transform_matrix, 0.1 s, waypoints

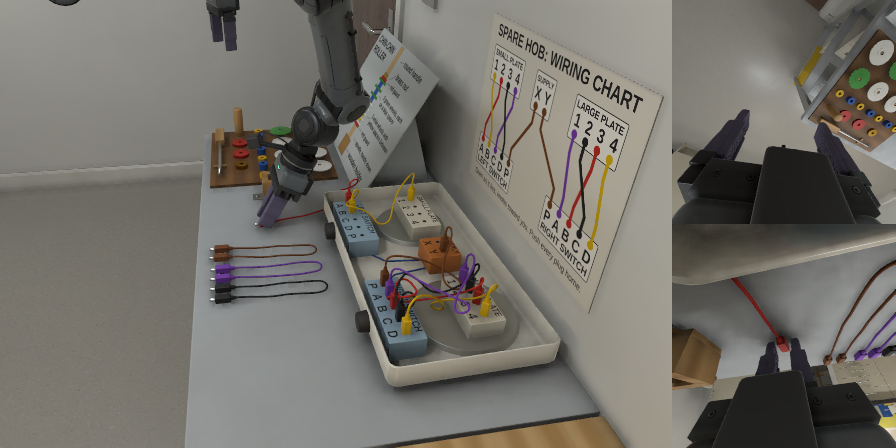R 74 -343 20, -46 15 -88, -31 -95 0, 21. L 214 238 215, 0 0 -100, 0 -100 0, 94. Base. Camera -260 -1206 589, 42 73 -54, 87 -49 1
right matrix: 0.834 -0.306 -0.459 0.074 -0.267 -0.952 0.149 -0.343 -0.483 -0.002 -0.876 0.020; gripper: 0.021
left matrix: 1.000 0.000 0.000 0.214 0.000 -1.000 0.000 0.238 0.000 0.000 -1.000 0.215; gripper: 0.094
base: 0.000 0.000 0.000

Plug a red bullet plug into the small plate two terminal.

right matrix: 0.835 -0.305 -0.459 0.075 -0.266 -0.952 0.149 -0.343 -0.482 -0.003 -0.876 0.021; gripper: 0.017
